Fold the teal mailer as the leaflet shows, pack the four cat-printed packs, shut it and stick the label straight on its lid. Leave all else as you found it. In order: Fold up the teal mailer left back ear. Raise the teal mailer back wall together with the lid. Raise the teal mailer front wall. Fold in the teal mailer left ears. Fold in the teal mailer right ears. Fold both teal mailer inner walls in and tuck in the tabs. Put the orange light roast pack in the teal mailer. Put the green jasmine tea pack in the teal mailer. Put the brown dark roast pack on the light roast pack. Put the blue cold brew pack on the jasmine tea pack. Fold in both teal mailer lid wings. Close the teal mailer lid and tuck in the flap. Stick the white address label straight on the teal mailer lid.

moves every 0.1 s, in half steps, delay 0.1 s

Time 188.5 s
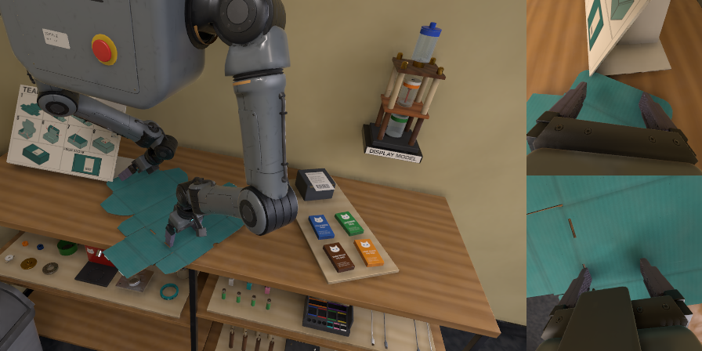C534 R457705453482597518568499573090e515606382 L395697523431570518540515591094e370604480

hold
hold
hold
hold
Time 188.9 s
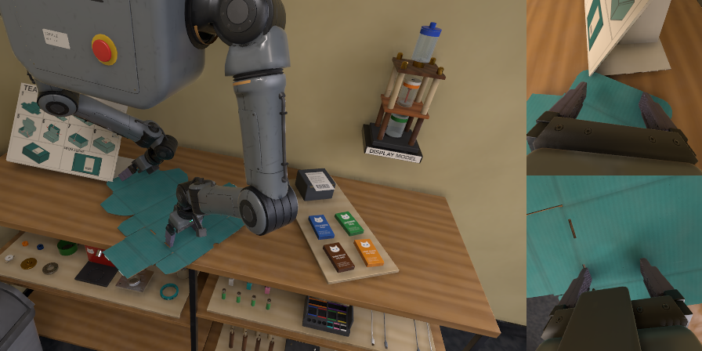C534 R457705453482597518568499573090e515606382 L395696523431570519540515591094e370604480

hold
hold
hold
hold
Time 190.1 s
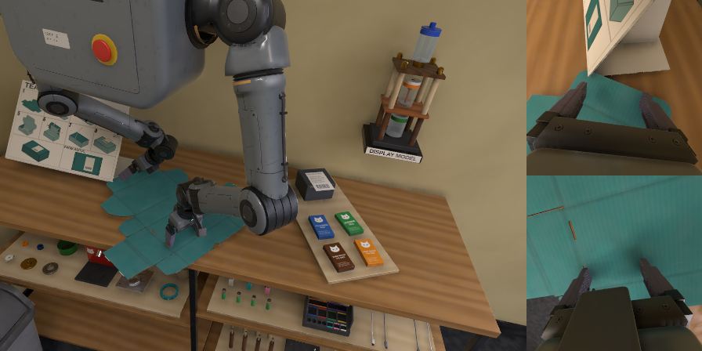C534 R457705453482597518568499573090e515606382 L395696523431570519540515591094e370604480

hold
hold
hold
hold
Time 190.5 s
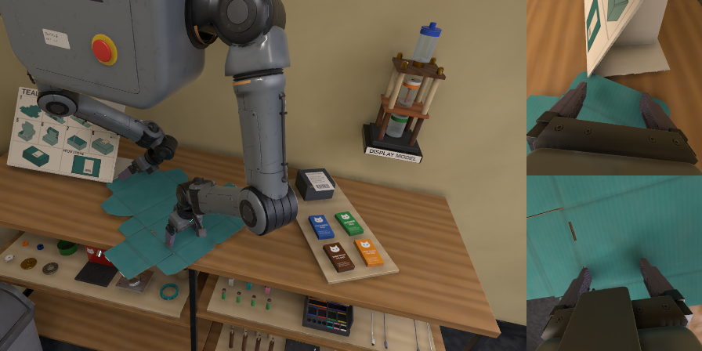C534 R457705453482597518568499573090e515606382 L395697523431570518540515590094e370604480

hold
hold
hold
hold
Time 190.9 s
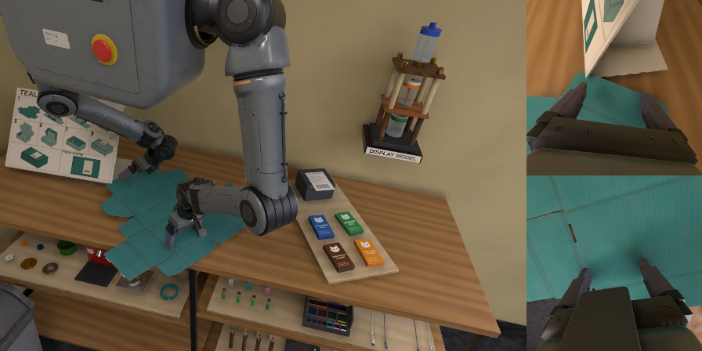C534 R457705453482597518568499573090e515606382 L395697523431570518540516590094e370604480

hold
hold
hold
hold
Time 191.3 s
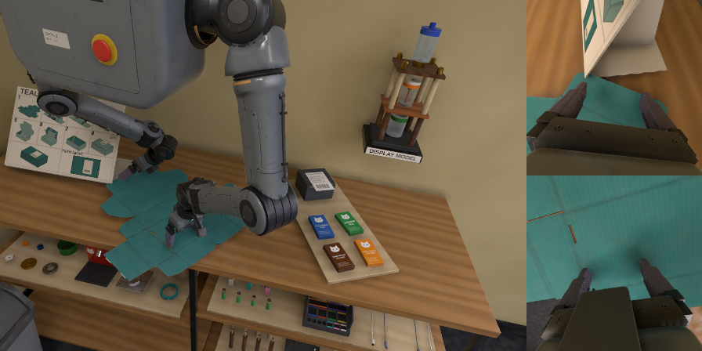C534 R457705453482597518568499573090e515606382 L395696523431570519540515591094e370604480

hold
hold
hold
hold
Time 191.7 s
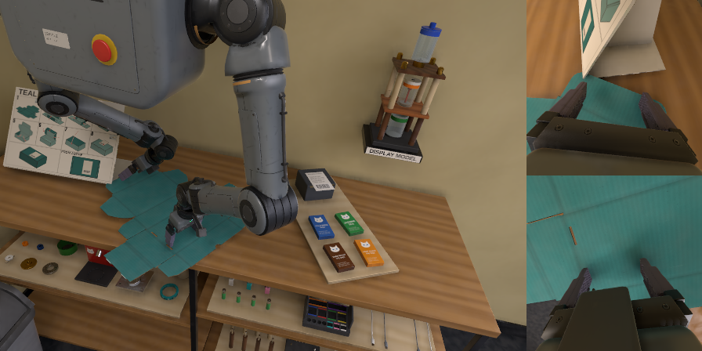C534 R457705453482597518568499573090e515606382 L395696523431570518540515590094e370604480

hold
hold
hold
hold
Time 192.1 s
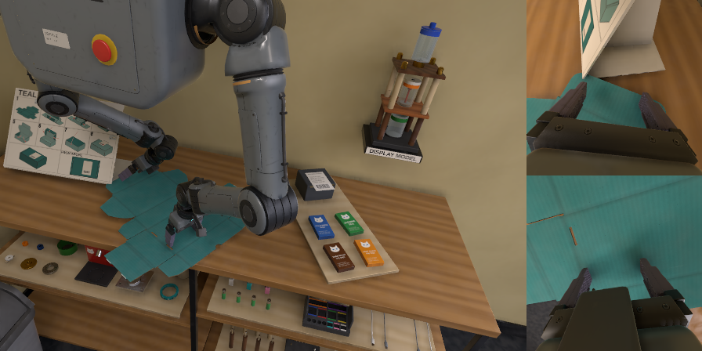C534 R457705453482597518568499573090e515606382 L395696523431570519540515591094e370604480

hold
hold
hold
hold
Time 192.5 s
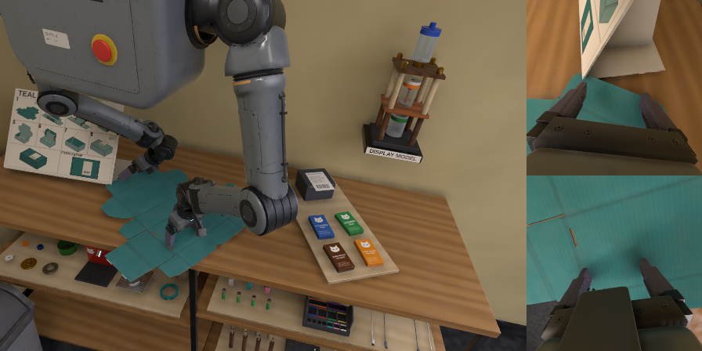C534 R457704453482597518568499573090e515606382 L395696523431570519540515591094e370604480

hold
hold
hold
hold
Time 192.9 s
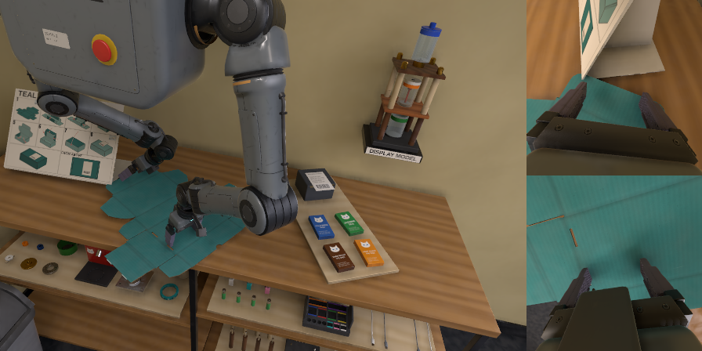C534 R457704453482597518568499573090e515606382 L395696523431570519540515591094e370604480

hold
hold
hold
hold
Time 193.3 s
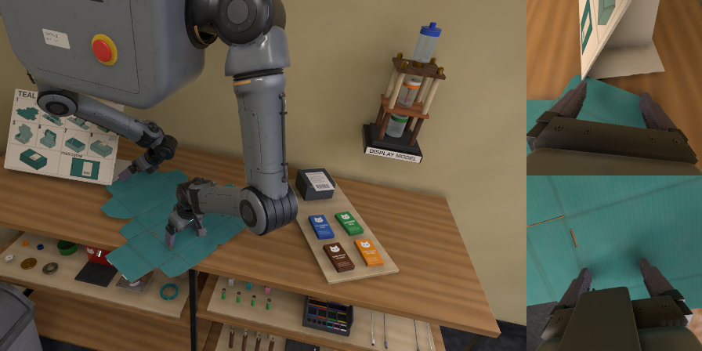C534 R457705453482597518568499573090e515606382 L395697523431570519540515591094e370604480

hold
hold
hold
hold
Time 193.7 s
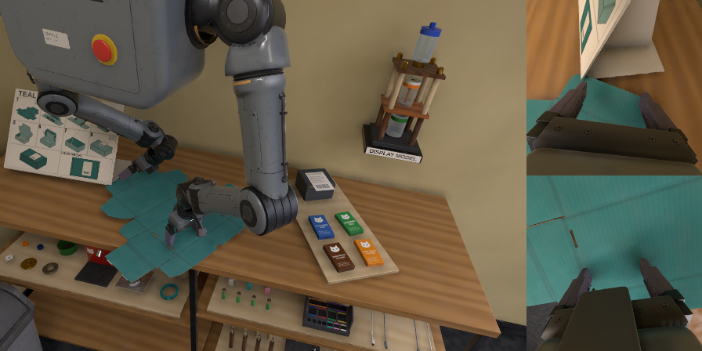C534 R457705453482597518568499573090e515606382 L395697523431570519540515590094e370604480

hold
hold
hold
hold
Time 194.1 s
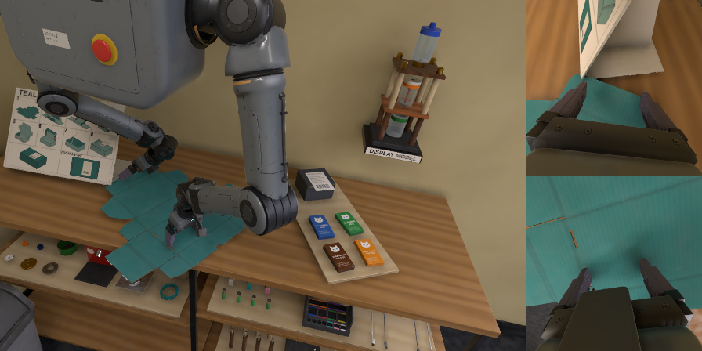C534 R457705453482597518568499573090e515606382 L395697523431570519540515590094e370604480

hold
hold
hold
hold
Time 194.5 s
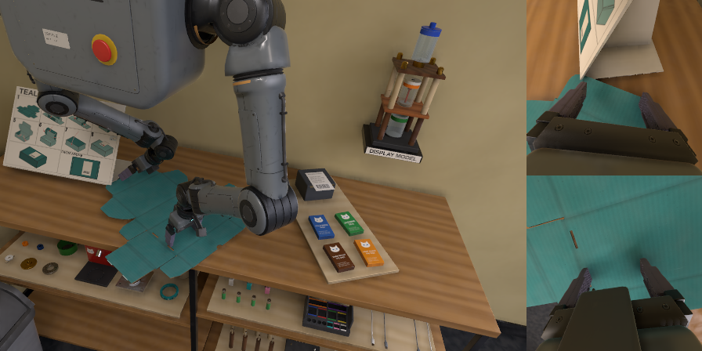C534 R457705453482597518568499573090e515606382 L395697523431570519540515590094e370604480

hold
hold
hold
hold
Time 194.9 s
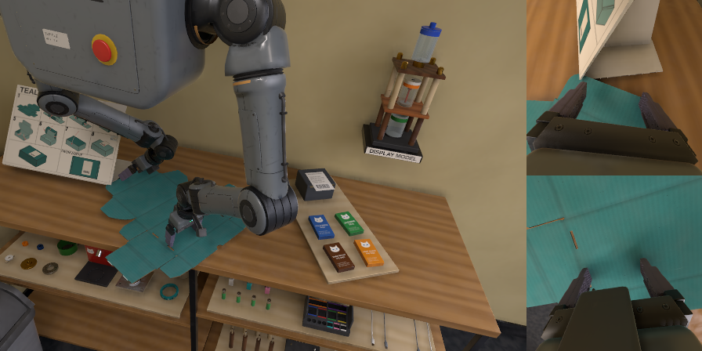C534 R457705453482597518568499573090e515606382 L395696523431570519540515591094e370604480

hold
hold
hold
hold
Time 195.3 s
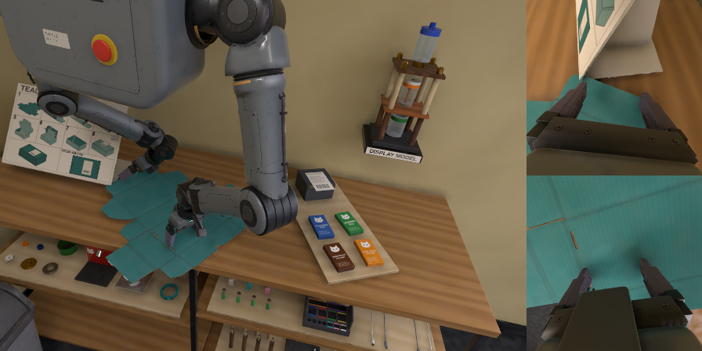C534 R457705453482597518568499573090e515606382 L395696523431570519540515591094e370604480

hold
hold
hold
hold
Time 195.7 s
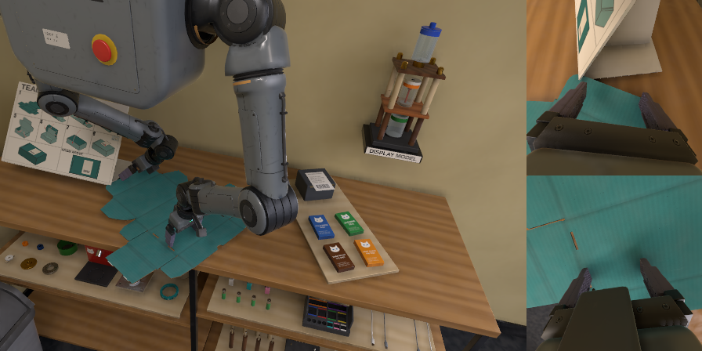C534 R457705453482597518568499573090e515606382 L395696523431570519540515590094e370604480

hold
hold
hold
hold
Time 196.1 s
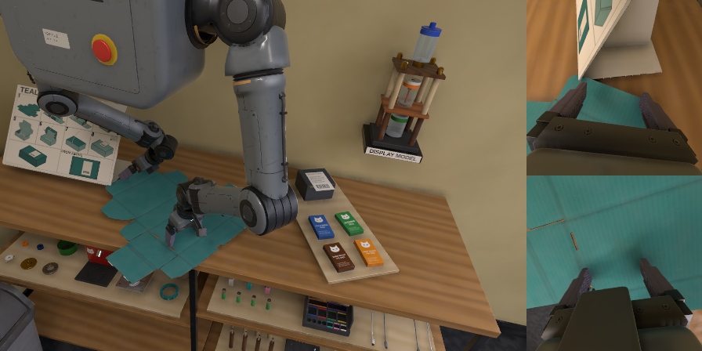C534 R457705453482597518568499573090e515606382 L395696523431570519540515591094e370604480

hold
hold
hold
hold
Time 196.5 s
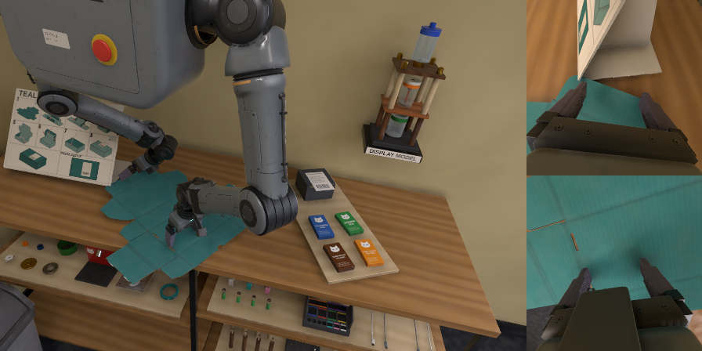C534 R457705453482597518568499573090e515606382 L395696523431570519540515591094e370604480

hold
hold
hold
hold
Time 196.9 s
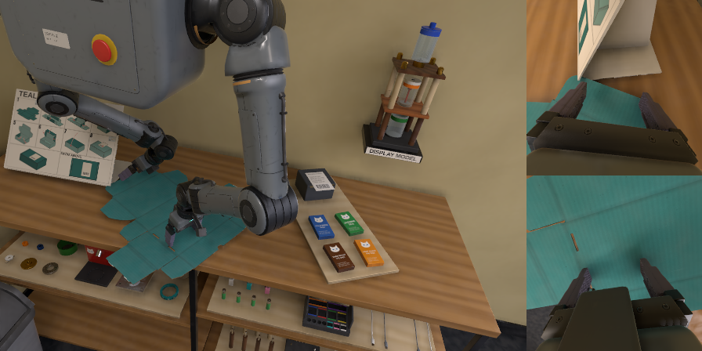C534 R457705453482597518568499573090e515606382 L395697523431570519540515590094e370604480

hold
hold
hold
hold
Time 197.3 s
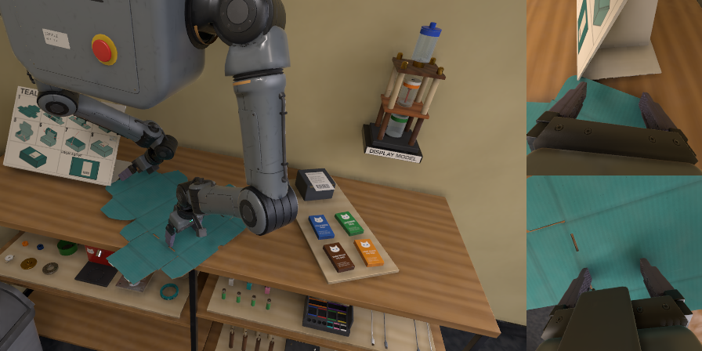C534 R457705453482597518568499573090e515606382 L395696523431570519540515590094e370604480

hold
hold
hold
hold
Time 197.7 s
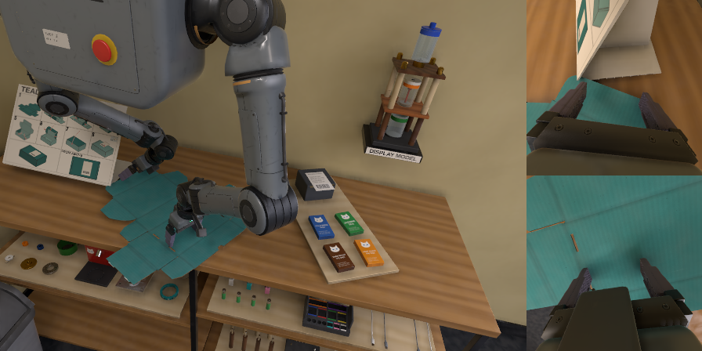C534 R457705453482597518568499573090e515606382 L395696523431570519540515590094e370604480

hold
hold
hold
hold
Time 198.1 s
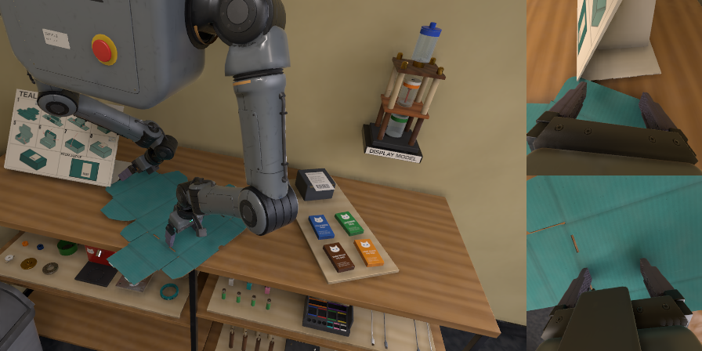C534 R457705453482597518568499573090e515606382 L395697523431570518540515590094e370604480

hold
hold
hold
hold
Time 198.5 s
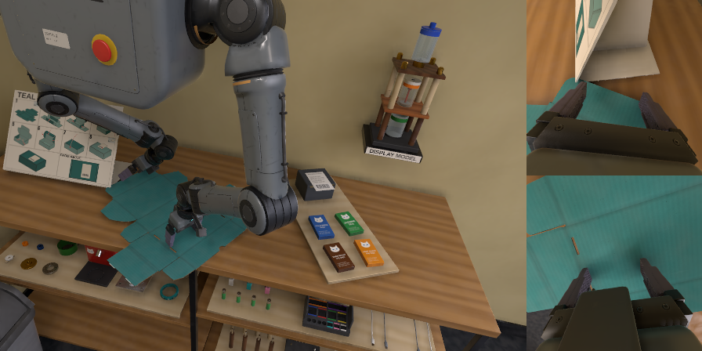C534 R457705453482597518568499573090e515606382 L395697523431570518540516590094e370604480

hold
hold
hold
hold
